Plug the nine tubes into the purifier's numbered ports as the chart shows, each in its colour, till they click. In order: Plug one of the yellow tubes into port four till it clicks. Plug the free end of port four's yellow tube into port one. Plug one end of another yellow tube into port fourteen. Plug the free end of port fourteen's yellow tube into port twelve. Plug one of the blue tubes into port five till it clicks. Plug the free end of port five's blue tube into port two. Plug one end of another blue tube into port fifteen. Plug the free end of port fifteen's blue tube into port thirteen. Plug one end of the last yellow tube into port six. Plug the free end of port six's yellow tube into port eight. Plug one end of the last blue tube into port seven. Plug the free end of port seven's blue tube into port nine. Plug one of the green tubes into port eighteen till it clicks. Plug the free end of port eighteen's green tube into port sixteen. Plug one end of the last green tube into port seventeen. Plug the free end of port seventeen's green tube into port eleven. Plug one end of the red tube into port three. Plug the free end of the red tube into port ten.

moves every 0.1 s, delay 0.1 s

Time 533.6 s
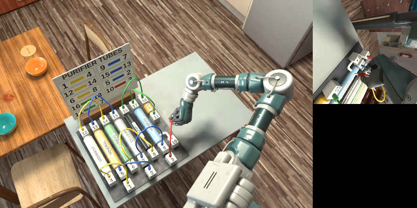C560 R517789395429570497531527409000t513536624i516557625m506545563r490543556l478542551e607711389

R507502477485512505500
R506507478484512505500
R504512482485512504500
R500519486487510503500
R497523491490508502500
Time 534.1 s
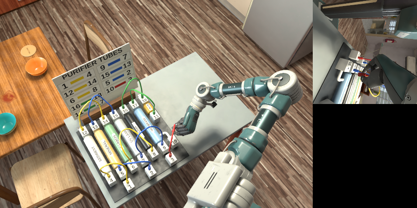C560 R520793384422563495508501400000t513536624i516557625m506545563r490543556l478542551e610709387

R497517495494504501500
hold
R500500498
hold
hold
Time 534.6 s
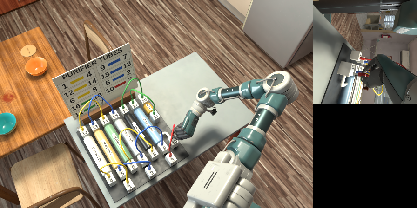C560 R519798383422562494505496400000t513536624i516557625m506545563r490543556l478542551e609712388

hold
R499503500494500498500
R499507501489500496500
R499509501490500497500
R500507500
R500505498
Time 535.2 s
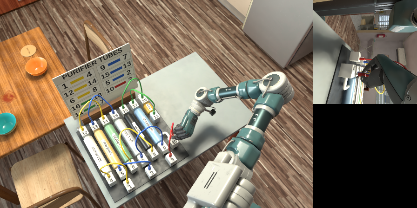C560 R519800384424563487504485401000t513536624i516557625m506545563r490543556l478542551e606716391

R500505498
hold
hold
hold
hold
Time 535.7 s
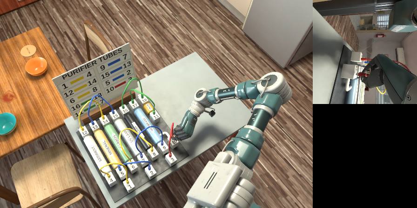C560 R519802384424563487504484401000t512536623i516557625m506545563r490543556l478542551e606717391

hold
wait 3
R500504500t507534482i507467481
R500507501499500500500t509540477i509462475
R500509502498500500500t509540477i509461475
R499509504498500500500
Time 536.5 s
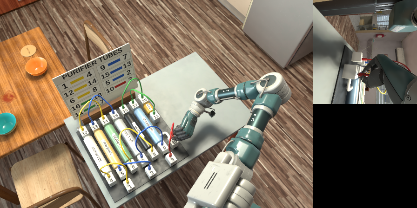C560 R519803384424563486505483402000t512538623i516557625m506545563r490543556l478542551e605718391

R499511504498501499500i509460474
R499512504498501499500
R499514505t513536479i510458473
R498514506499500499500
Rt513534480i509458474
